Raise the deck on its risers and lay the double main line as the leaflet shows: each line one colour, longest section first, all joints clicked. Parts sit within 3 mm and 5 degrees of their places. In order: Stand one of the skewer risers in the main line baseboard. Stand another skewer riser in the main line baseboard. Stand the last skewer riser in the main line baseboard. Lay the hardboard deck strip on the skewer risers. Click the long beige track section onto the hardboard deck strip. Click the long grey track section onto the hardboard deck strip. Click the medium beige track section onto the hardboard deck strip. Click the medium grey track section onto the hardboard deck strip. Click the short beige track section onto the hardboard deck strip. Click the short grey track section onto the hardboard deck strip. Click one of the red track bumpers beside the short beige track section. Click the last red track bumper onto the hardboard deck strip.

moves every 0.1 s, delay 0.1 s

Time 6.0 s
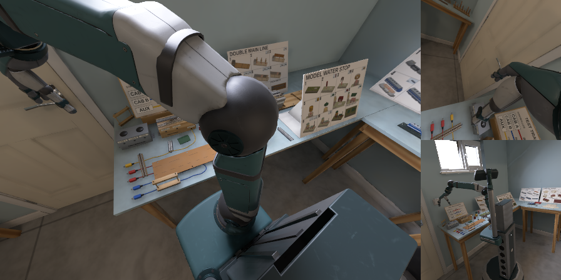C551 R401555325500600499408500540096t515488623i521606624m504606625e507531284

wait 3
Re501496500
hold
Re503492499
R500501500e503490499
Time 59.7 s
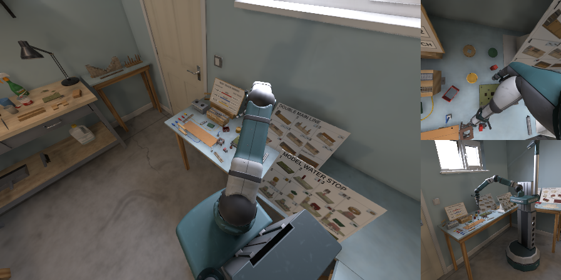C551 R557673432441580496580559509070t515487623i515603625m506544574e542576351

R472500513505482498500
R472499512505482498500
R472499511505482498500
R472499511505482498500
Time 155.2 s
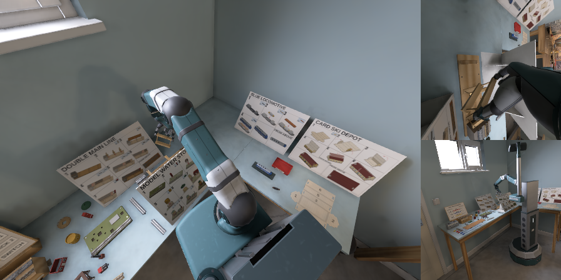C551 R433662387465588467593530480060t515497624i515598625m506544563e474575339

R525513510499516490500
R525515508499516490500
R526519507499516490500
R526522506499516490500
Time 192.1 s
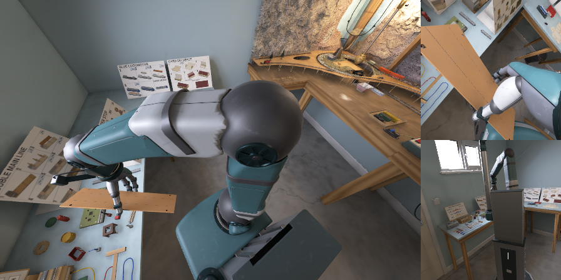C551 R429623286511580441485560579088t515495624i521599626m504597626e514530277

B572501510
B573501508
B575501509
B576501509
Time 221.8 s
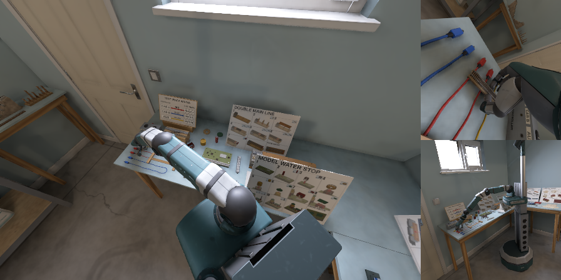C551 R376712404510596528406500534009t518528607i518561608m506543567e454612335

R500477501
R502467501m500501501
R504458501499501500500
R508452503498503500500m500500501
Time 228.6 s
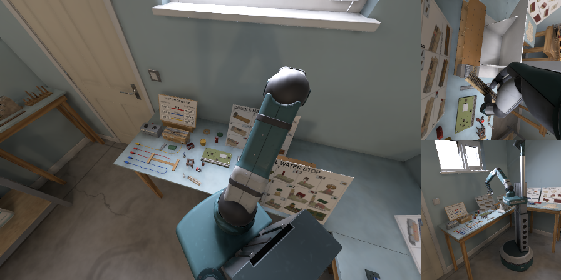C551 R572646382449584518531538413010t517526607i518559608m506544567e546550327

R519508483492517498500
R518509483492517498500
R518511483491517498500
R517512483491517498500
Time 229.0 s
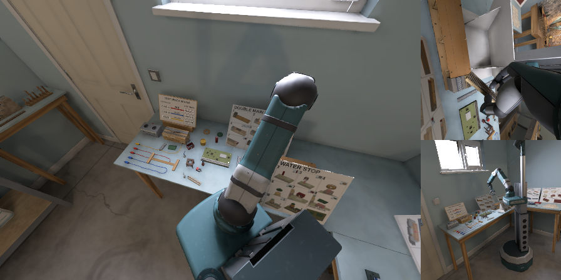C551 R580650375457588520509526404010t517526607i518559608m506544567e552553327

R517513483491516498500
R518515483491516497500t500501500i500497498
R518519483491516497500
R517523483490516497500
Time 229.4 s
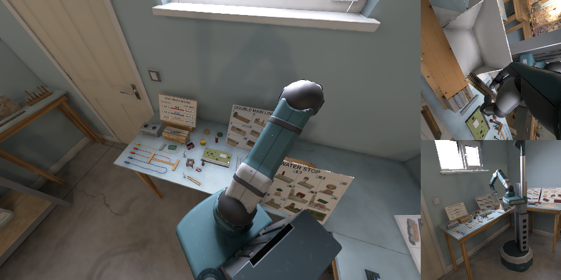C551 R588655368463591518488515402010t517526607i518559608m506544567e557556327

R517531484490515498500t500502499
R516538485491514498500i501497498m500500499
R512541489493511498500t500503498i501496498m500500498
R507540494496507498500t500503498m500500497
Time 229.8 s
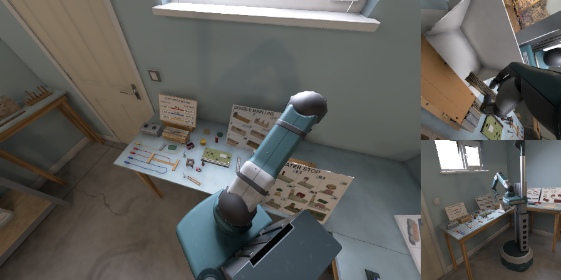C551 R595672360469594512466501406010t517527607i519559607m506544567e568568330

R502535497498503499500t500504498i501495498m500500497
R500529499m500501498
R500522500t499502498m500501498
R500515500t499500498i500497498m500501500
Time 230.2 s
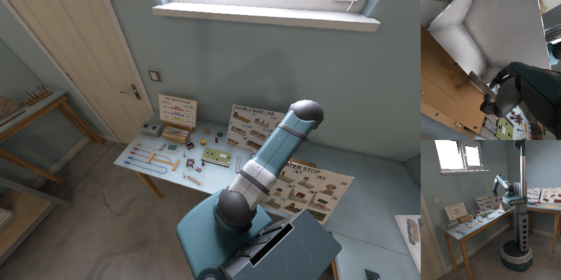C551 R596684359470595511463499407009t518528608i519560608m506545564e571575333

R500507500m500499502
Rt499500499m500499503
R500500500m500499503
hold
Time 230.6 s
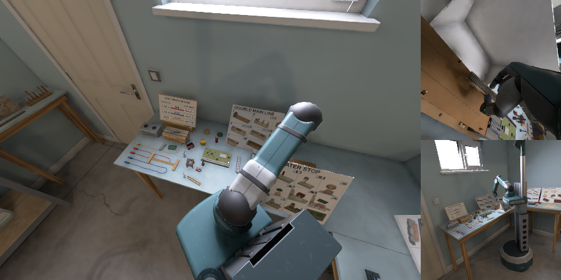C551 R596687359470595511463500407010t517526607i518559607m506544566e572577334

R500501500500501499500
R500508499499502498500
R499515498499502498500
R499518498
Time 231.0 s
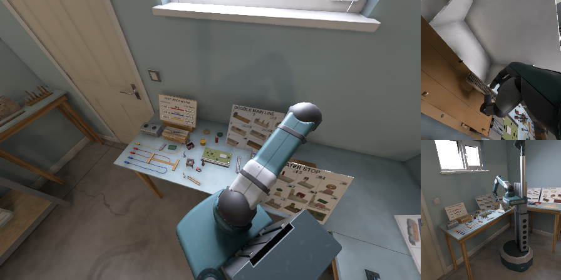C551 R597689359472595511461500408010t517526607i518559607m506544567e572578334

R500516499500501499500
R500511500
R500505500
R500503500m500500501
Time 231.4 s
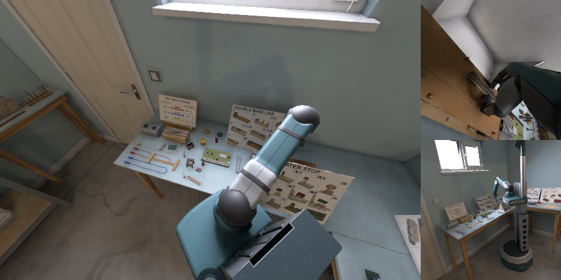C551 R596694359473596511460500408010t516527606i518560607m506544567e574581335

Rt501501500
Rt501502500i501496498m500500499
Ri501495498m500500498
Rt501503499i501494497m500500497
R499502501
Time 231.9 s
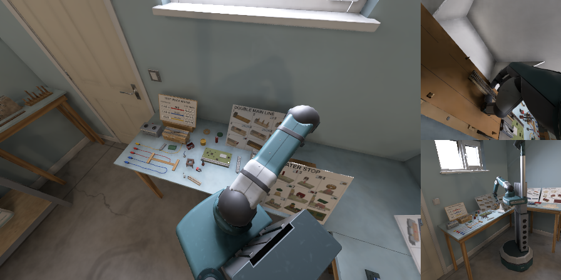C551 R597695359474596512460500408009t516527606i518561608m506544566e574581335

R498502501499500500500m500501498
R498502501m500501498
R498502501
R498502501
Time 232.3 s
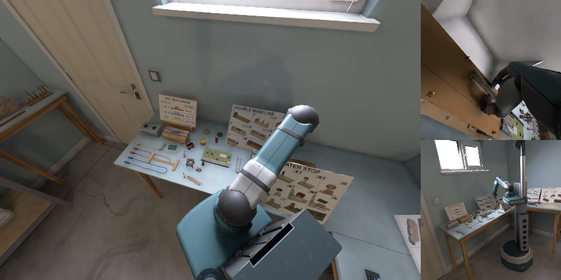C551 R596695359474596511460500408010t517528606i518561608m506545563e573581335

R497502500500500499500
R497502501
R497502501
R496502501499500500500
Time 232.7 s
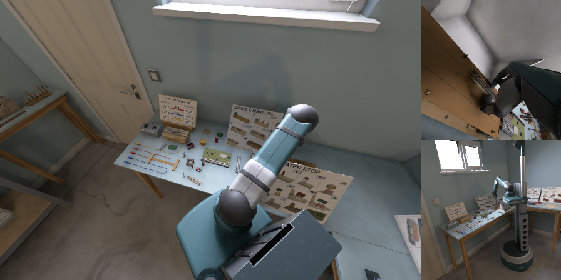C551 R595695360475596511460500408010t517528606i518561608m506545563e573581336

R495502501
hold
hold
Rt497501500
hold
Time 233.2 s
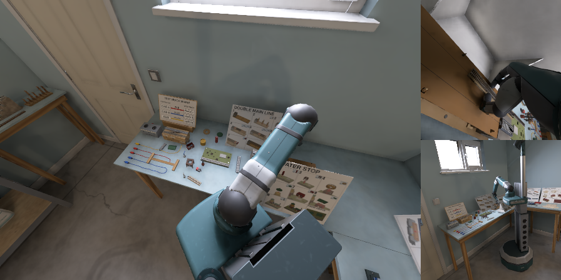C551 R594695360475596511460500408010t519528606i518561608m506545563e572581336

hold
R500502500
R501502500
R501502500501499502500
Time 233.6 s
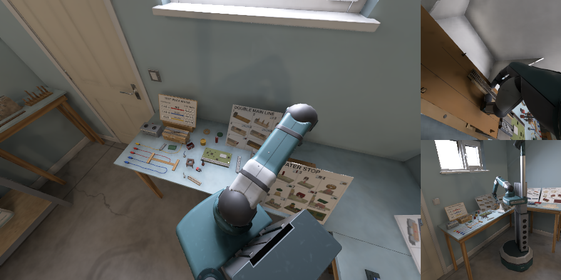C551 R594695360475596511460500408010t517528606i518561608m506545563e572581336

R501502500501497503500
R501502500501497503500
R501502500501498502500
hold
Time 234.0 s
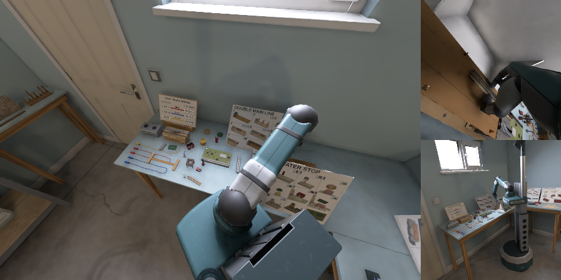C551 R595695360472595511463500407010t517528606i518561608m506545563e573581336

R500502500500499501500
hold
hold
R499502501
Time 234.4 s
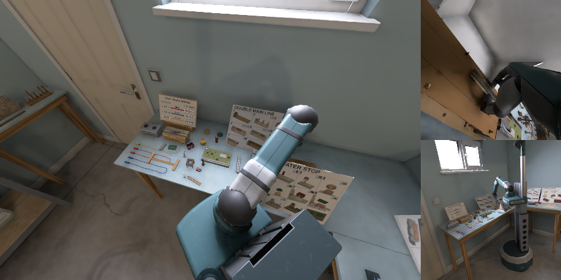C551 R595695360471595511464500407010t517528606i518561608m506545563e573582336

R498502501
R497502501500500499500
R496502502
hold
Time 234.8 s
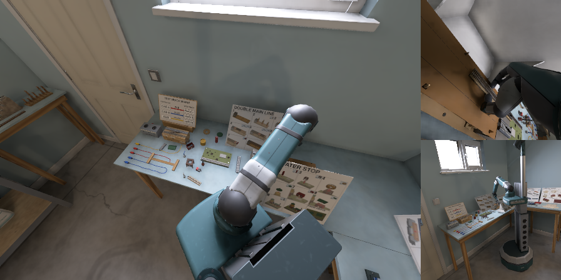C551 R594695360472595511463500407010t517528606i518561607m506545563e572581336

R497502501
hold
hold
R498502501t499503499i502491496
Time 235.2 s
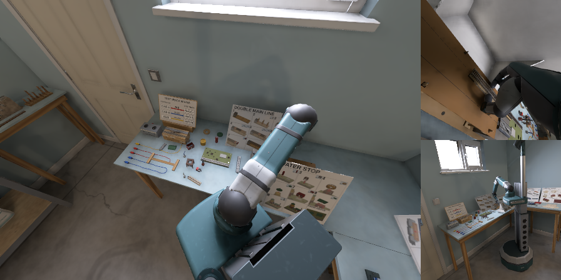C551 R594695360472595511464500407010t517528606i518561607m506545563e572581336

R497502501499499501500t500507498i503488494m500500501
R497502501t500509497i503486493
R496503501499500500500i502486492
R495503501t498508496m500500499
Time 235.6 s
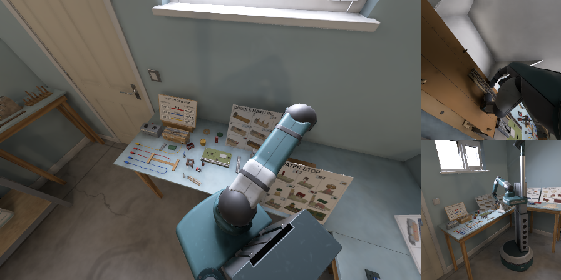C551 R593694361472595510464500407009t519529607i522561608m506545564e572581337

R494503501500500499500
hold
hold
hold
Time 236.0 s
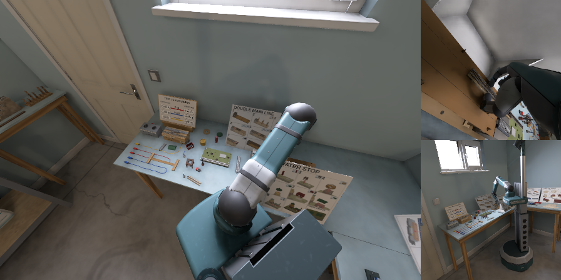C551 R593694361473596511463500407009t519529607i523561608m506545563e571580337

R493504501499499500500t498511494i499484490
R492504502t499512494i499483489
Rt500513493i500483491
hold
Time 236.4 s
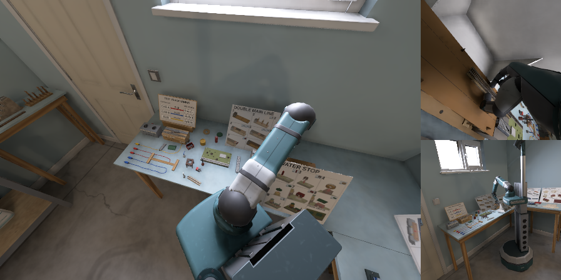C551 R592694361473596510464500407009t520529607i519562608m506545563e570580337

R494504500
hold
hold
hold
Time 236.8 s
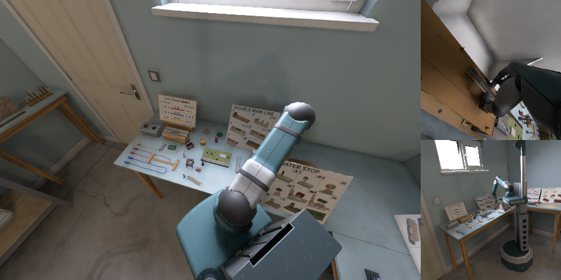C551 R591694361473596510464500407009t521529606i518562608m506545563e570580337

R494504501499500499500t498515492i504481489
Rt498517491i504480487
R494504501i504479487
Rt498517491
hold
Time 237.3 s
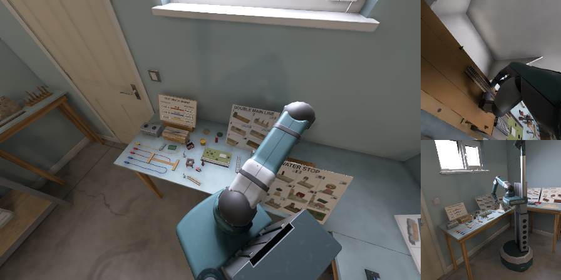C551 R591694362474596510464500407009t522529606i519562608m506545563e570580338

R496504500
Rt498519490i504477485
R495504500t498520489i504476484
R493504501t498521489
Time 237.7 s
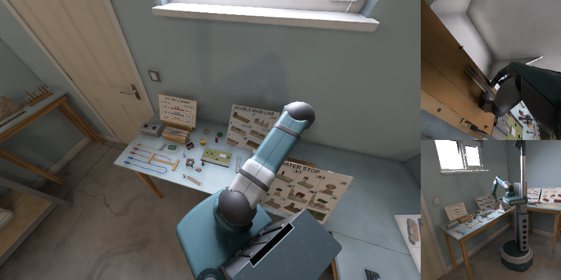C551 R591694362474596510464500407009t522530606i519562608m506545563e569579338

hold
hold
hold
R501504498499501501500t498511495i502486493
R507504497499501502500t500499500i500499500
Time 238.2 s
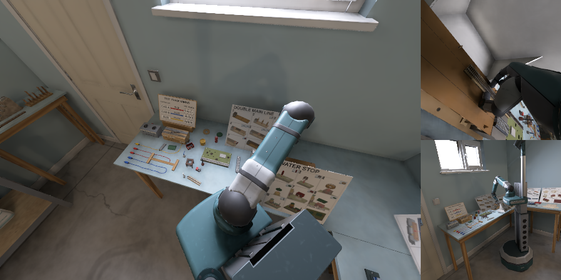C551 R590694362474596510465501406009t523530606i519562608m506545563e569580338

R507504497t500498500i500502500
R506504497500501501500t501495501i500504500
Rt501494502i500505500
Rt501496501
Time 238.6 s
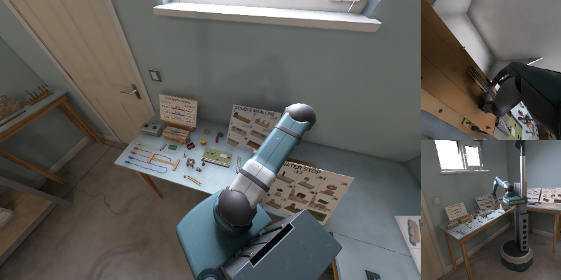C551 R593695361473596510464499407011t522528606i518563608m506545563e571581337

R501502499t501497500i500504501
R501502499t501497500
R500501500t499492500i499509501m500499503
R500498500t497492501i498510501m500499507
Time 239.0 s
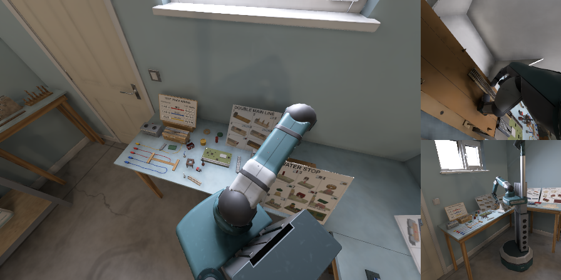C551 R593695360473596510463500407016t522524606i518567608m506545563e572581337

R500494499t495494500i498510500m500499509
R500488499t496501500i498503499
R499483500t498503500i500498500m500500505
R497481502500499500500t499503500i500496500
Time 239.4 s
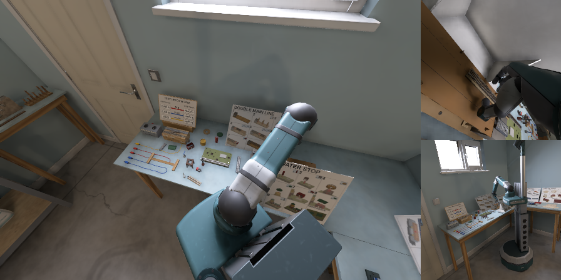C551 R593692360472596510463499407027t518518606i516577608m506543571e571579336

R492480503501498500500
R481480507501495499500
R469482513502491498500
R460486517503488498500
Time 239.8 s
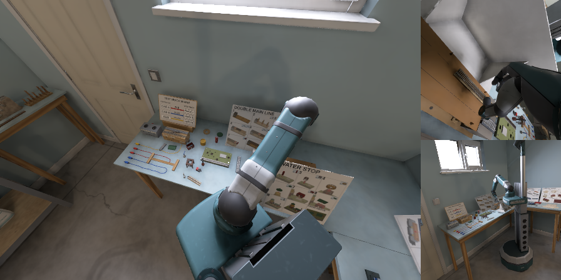C551 R589684362473596510467501406022t517520606i516573608m506544574e566572335

R455489519504487498500
R453491518504486498500
R452492517504486498500
R452494516504486498500
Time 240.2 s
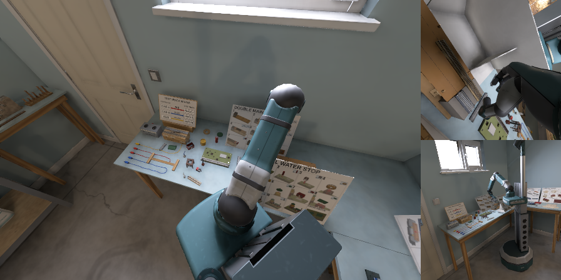C551 R570679370474596510485507401022t517521606i516573608m506544574e552564338

R452495515505486499500
R452496513505485499500
R452496512505485499500
R452496510505485499500
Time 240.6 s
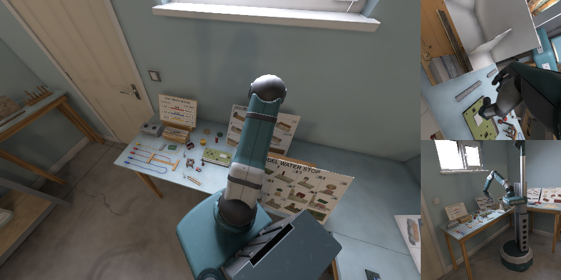C551 R549676377475596511507513401022t517521606i516573608m506544574e537558339

R452497509505485500500
R452497508505485500500
R452498506505486500500
R451498505505486500500
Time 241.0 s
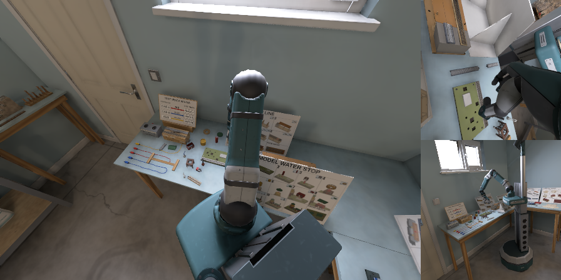C551 R524675382473596513531521407022t517521606i516573608m506544574e520554338

R451498503505486501500
R451498502505486501500
R452499500505486501500
R451499499505486502500
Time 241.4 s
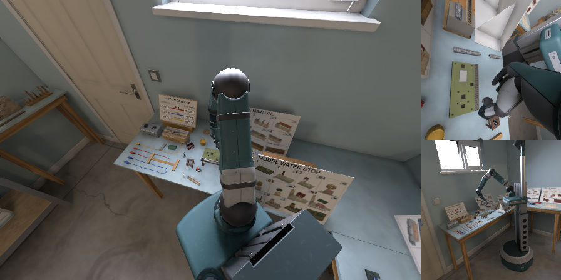C551 R504674383471595514547527416022t517521606i516573608m506544574e511553337

R451499497505486502500
R451498496505486502500
R452499494504487502500
R452499492504487502500
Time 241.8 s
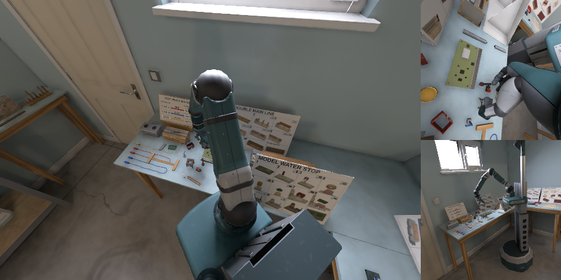C551 R479674382466593514565534432022t517521606i516573608m506544574e497552332

R452499491504487502500
R452499490504487503500
R453500488504487503500
R453499486504488503500
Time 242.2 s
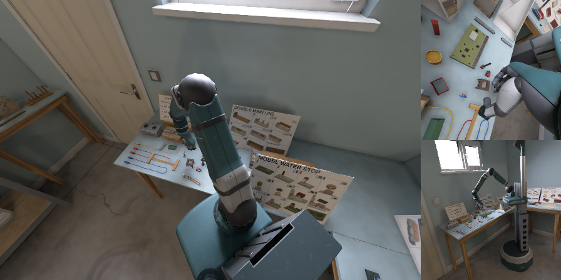C551 R457673377461591512575540447022t517521606i516573608m506544574e487553328

R453499486504488503500
R455500485503488503500
R458500485503489503500
R464500486502491502500
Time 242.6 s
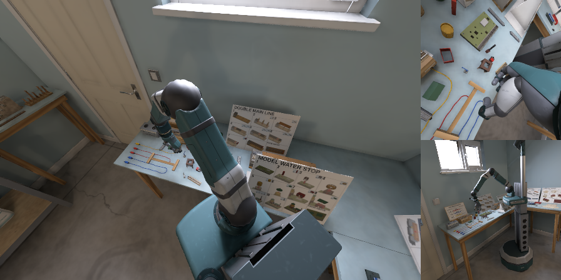C551 R439673371456589510581544461022t517521606i516573608m506544574e480554324

R469499488502493502500
R475500490502494502500
R481500493501495502500
R490500497
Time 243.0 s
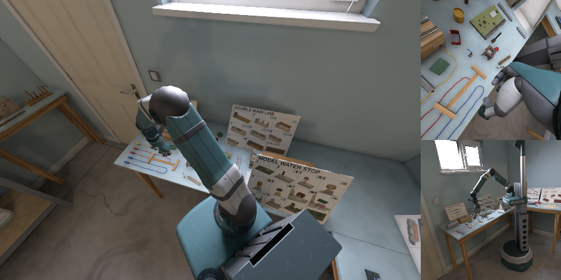C551 R424673366452588507583548472022t517521606i516573608m506544574e474556320

hold
hold
hold
R500500500500500500500 B499500501
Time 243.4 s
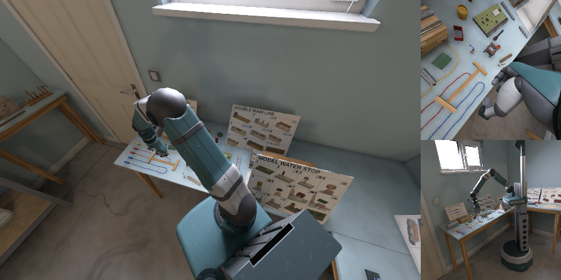C551 R422673365452587506584548474022t517521606i516573608m506544574e473556320

B495500507
B488500520
B479499535
R500498497 B470499547
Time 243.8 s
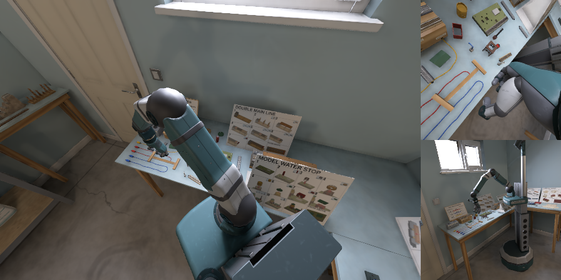C551 R422673364452587506584548474022t517521606i516573608m506544574e473556317

B463498557
R500499498 B458498565
B455497572
B452497574
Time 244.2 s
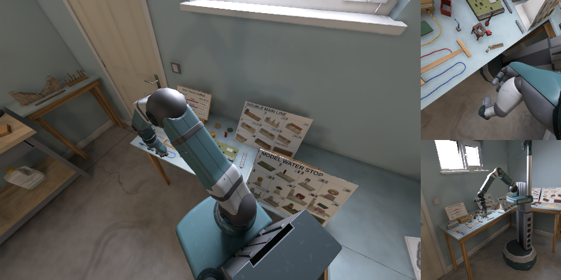C551 R421673364452587506584548474022t517521606i516573608m506544574e473556320

B452497575
B455497571
B459497566
B464498557
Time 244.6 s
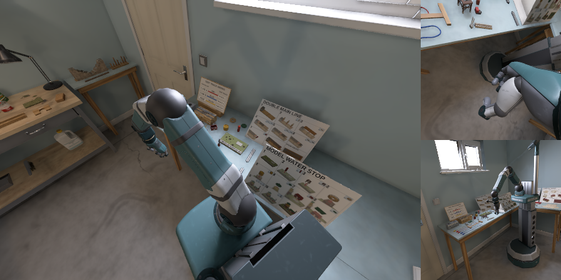C551 R421673364452587506584548474022t517521606i516573608m506544574e472556317

B471498545
R501500502 B479499533
B487499519
R501501503 B495499506
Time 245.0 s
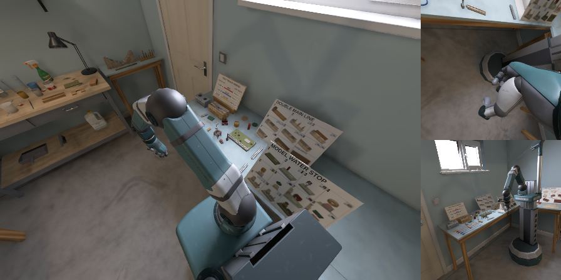C551 R421673365452587507584548474022t517521606i516573608m506544574e472556320

B500499497
B501499490
R500500501 B501499484
B500499477
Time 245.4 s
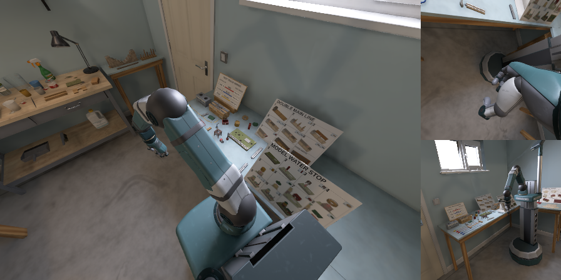C551 R422673364452587506584548474022t517521606i516573608m506544574e473556320

R501500501 B500499471
B500499464
R501500501 B500499459
B500499454
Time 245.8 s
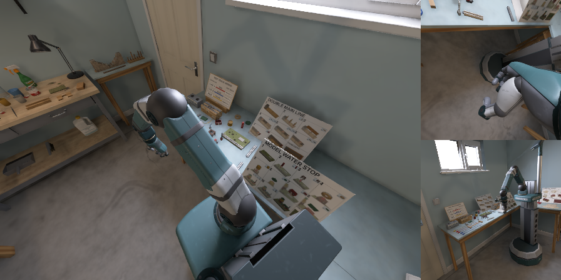C551 R422673365452587506584548474022t517521606i516573608m506544574e473556320

B500499448
B500499443
B499499438
B499499434
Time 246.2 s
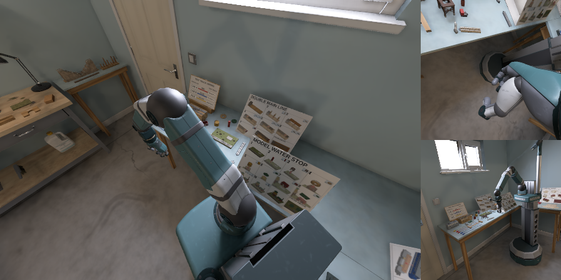C551 R422673365452587506584548474022t517521606i516573608m506544574e473556320

R501499500 B499499430
B500499427
B500499424
B500499421
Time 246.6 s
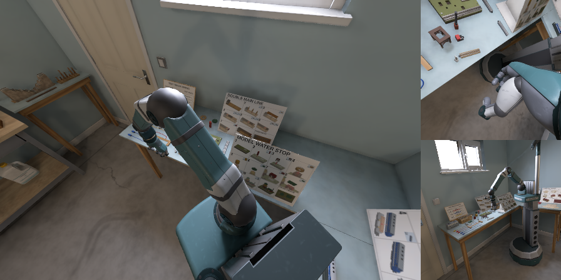C551 R422673365452587506584548474022t517521606i516573608m506544574e473556320

B499499418
R501500500 B499499416
B499499414
B499499413
